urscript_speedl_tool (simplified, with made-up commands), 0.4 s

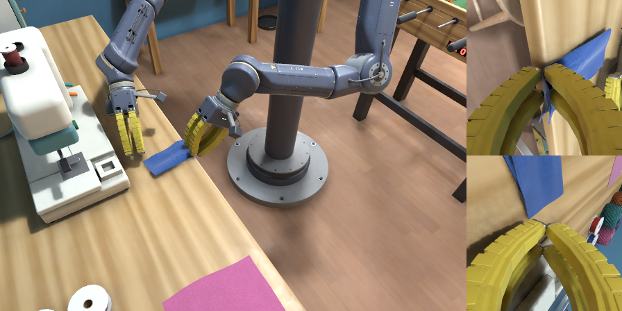R -250 651 588, 21 63 -75, 16 -78 -60, 0. L -109 685 628, -55 76 -33, -66 -64 -39, 2. Camera 1445, 0 75 67, 100 0 0

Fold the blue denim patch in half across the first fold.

right: speedl(in_tool([0.002, 0.002, 0.018, 0.01, 0.05, -0.04]), a=5)
right: rq_move(255)
left: speedl(in_tool([-0.001, 0.002, -0.001, 0.04, -0.01, 0.00]), a=5)
left: rq_move(255)
